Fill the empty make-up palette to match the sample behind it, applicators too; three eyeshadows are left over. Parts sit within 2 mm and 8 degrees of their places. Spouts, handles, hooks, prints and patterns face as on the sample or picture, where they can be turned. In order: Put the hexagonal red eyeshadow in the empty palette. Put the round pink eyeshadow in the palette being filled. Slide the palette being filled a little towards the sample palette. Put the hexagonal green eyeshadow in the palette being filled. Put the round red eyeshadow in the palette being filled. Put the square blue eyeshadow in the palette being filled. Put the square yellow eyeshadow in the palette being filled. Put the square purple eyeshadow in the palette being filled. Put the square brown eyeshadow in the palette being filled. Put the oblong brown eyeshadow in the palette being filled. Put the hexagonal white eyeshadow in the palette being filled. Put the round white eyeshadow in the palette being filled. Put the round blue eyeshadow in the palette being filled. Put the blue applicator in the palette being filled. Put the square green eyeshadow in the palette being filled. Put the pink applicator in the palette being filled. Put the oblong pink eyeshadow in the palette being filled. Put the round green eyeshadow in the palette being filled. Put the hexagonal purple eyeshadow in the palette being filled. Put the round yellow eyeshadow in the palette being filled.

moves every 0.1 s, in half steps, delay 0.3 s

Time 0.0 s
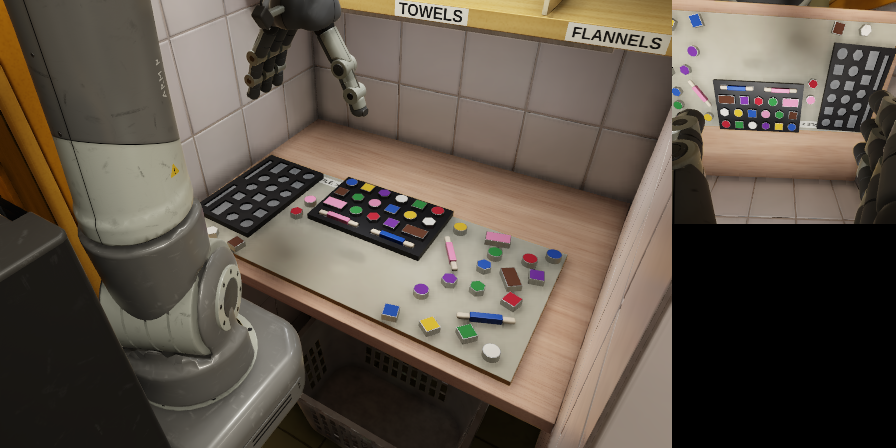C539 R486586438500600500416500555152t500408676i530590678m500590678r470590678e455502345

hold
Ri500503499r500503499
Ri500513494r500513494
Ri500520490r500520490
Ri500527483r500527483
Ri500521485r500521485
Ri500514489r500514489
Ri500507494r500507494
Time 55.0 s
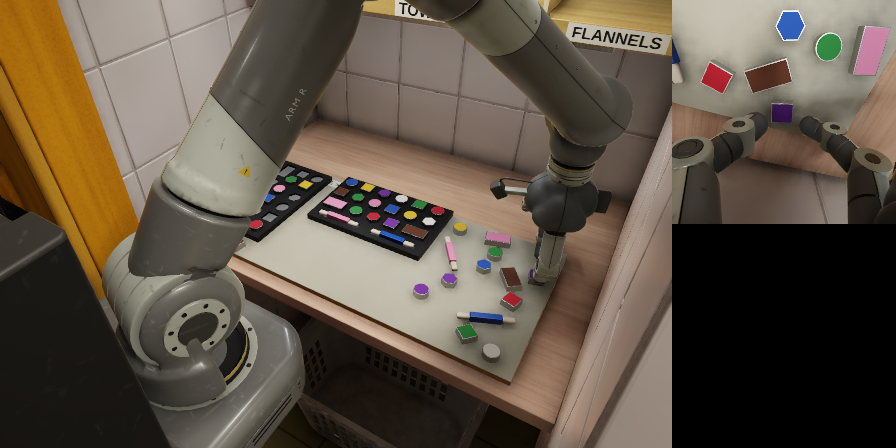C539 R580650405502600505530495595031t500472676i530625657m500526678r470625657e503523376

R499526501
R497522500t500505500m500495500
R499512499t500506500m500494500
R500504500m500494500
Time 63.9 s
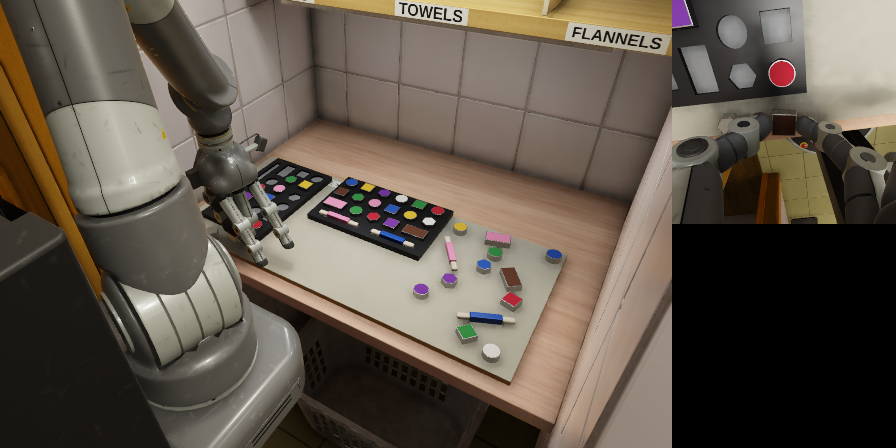C539 R447650436501600499572499431022t500476676i530615665m500521678r470615665e438508371

R547498588501494501500
R547498588501494501500
R547500588501494501500
R545504587503494500500
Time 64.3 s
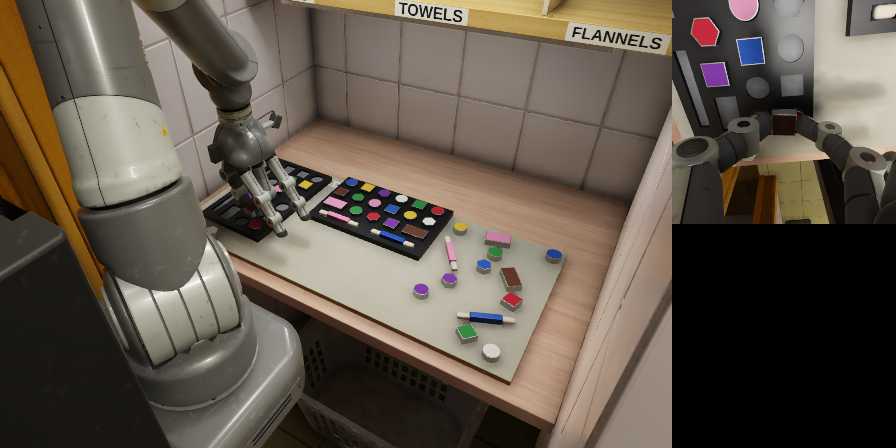C539 R455647453501600499576498435022t500476676i530615665m500521678r470615665e437513384

R545508587503494500500
R544510586501492501500
R539512576501492501500
R533512562503494500500
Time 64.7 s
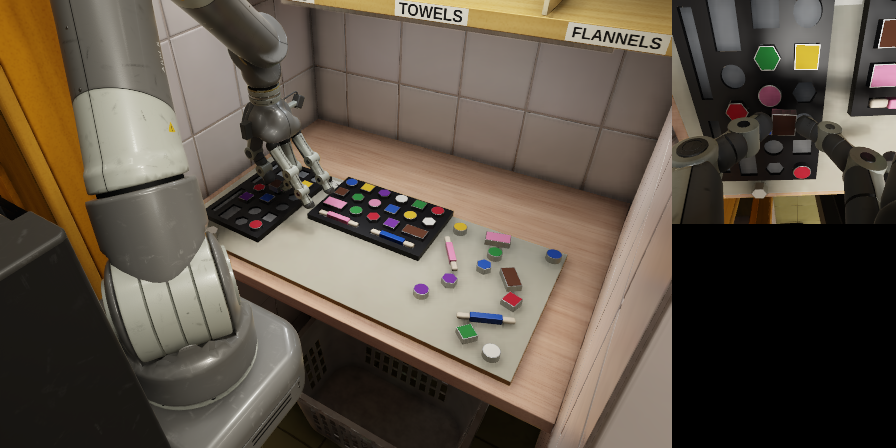C539 R465648473500600499579499438022t500476676i530615665m500521678r470615665e439522400

R522510541
R512510525503498500500
R506512511
R503514503
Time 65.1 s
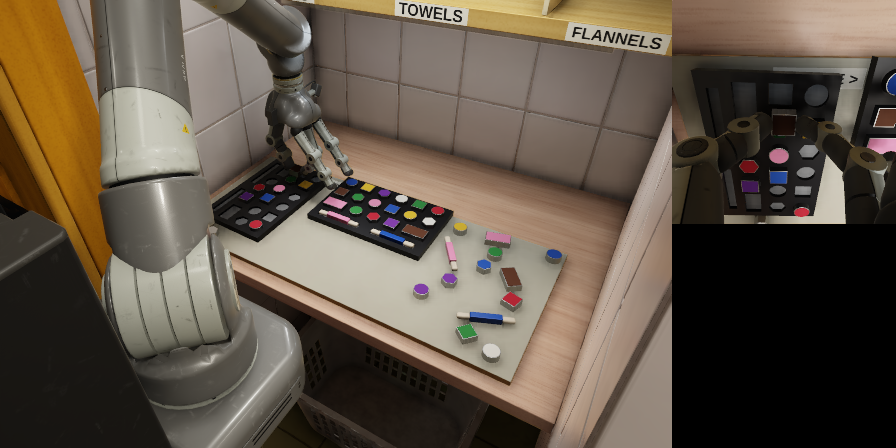C539 R473650489500600499582499443022t500476676i530615665m500521678r470615665e442531411

hold
hold
hold
hold
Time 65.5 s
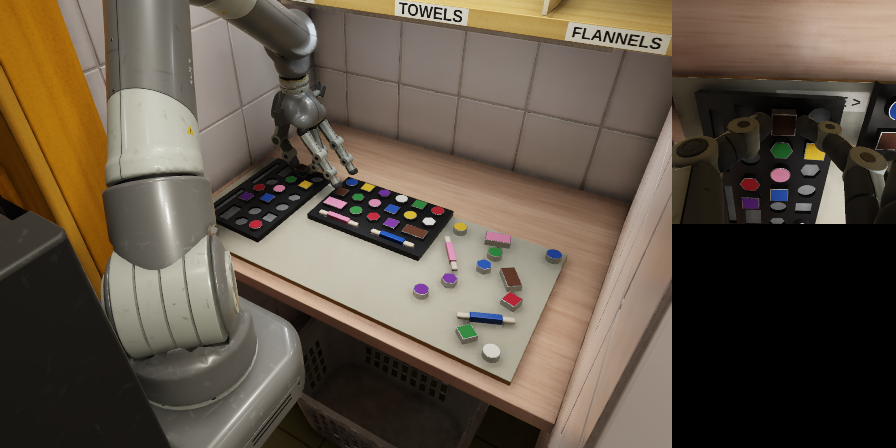C539 R474653491500600500582500443022t500476676i530615665m500521678r470615665e443533413

R499502499
R499502499500502500500
R499502501
R500502500m500497499
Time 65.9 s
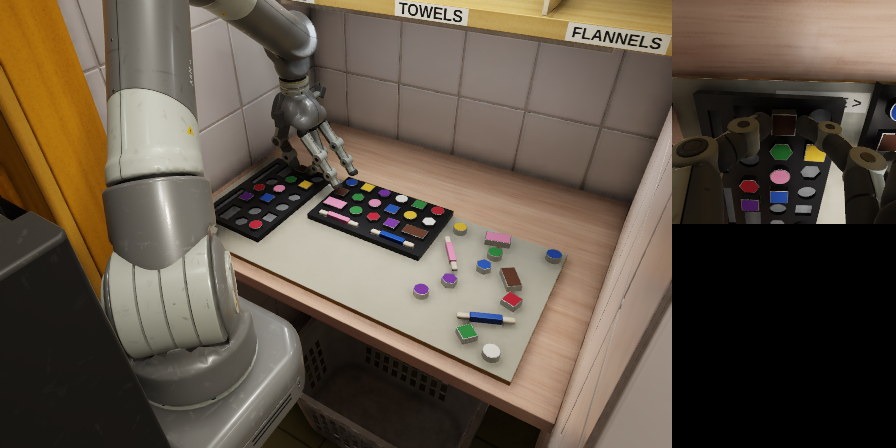C539 R474653491500600500582500443022t500476676i530615665m500521678r470615665e443533412

Rt500501500m500499500
R500500500t500499500m500501500
R500498500t500498500m500502500
R500496500t500497500m500502500
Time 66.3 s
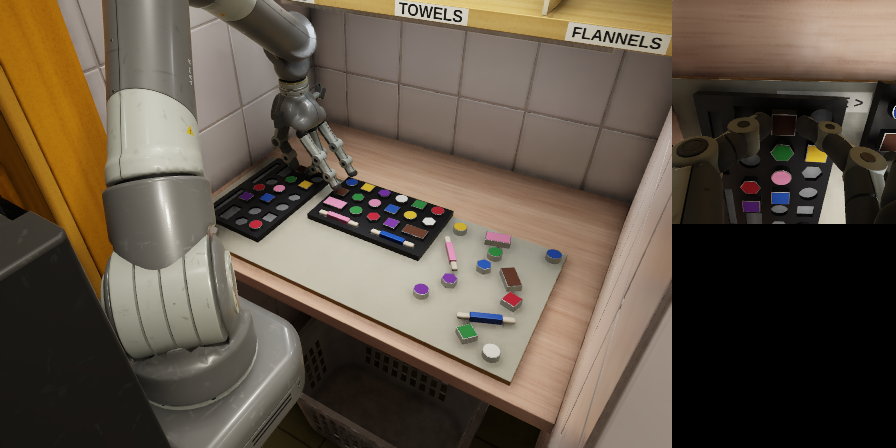C539 R474654491500600500582500442022t500476676i530615665m500521678r470615665e443533413

R500488500m500502500
R501480499t500497500i500502498m500504500r500502498
R508478491500498500500i500506495m500503500r500506495
R516478479500494500500i500508494r500508494
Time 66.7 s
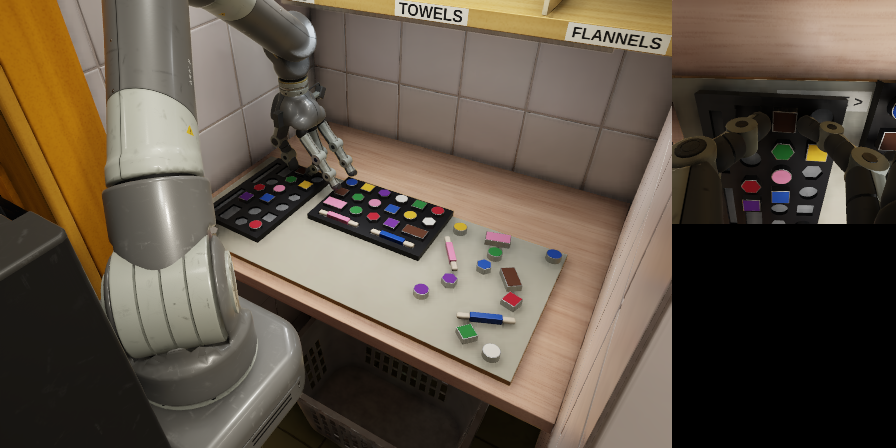C539 R474652491500600500582500442027t500474676i530615665m500524678r470615665e443533412

R528482461500490500500i500507495r500507495
R540486442500488500500
R553490427500488500500i500502498r500502498
R564492418499486499500
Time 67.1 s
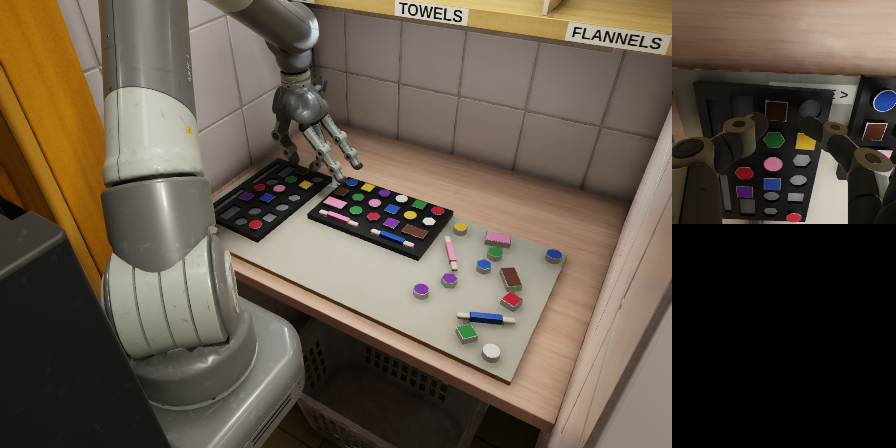C539 R478648486500600500584500446032t500472676i530623659m500527678r470623659e445528408

R570496415497486500500i500503497r500503497
R568500416499486501500
R570500418500486500500
R573500420499488499500e525482469
